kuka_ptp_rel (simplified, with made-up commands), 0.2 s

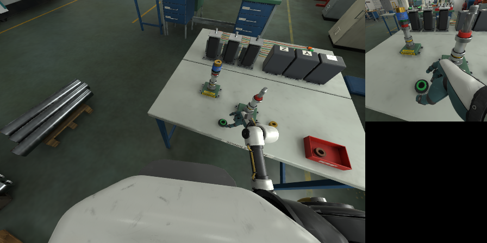R joints -7 18 113 31 -54 39, 456 -227 80, 22 60 -77, 94 -35 0, 48, tips 15 4 124, 15 90 125, 7 44 74, -10 40 66, -22 39 60. Torso joints 457. Base. Camera 57 3 693, 50 6 -86, 11 -99 0

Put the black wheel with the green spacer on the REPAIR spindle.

PTP_REL {A1 1.05, A2 -1.74, A3 -3.05, A4 -0.13, A5 1.27, A6 -2.31}
GRIP(48.4)
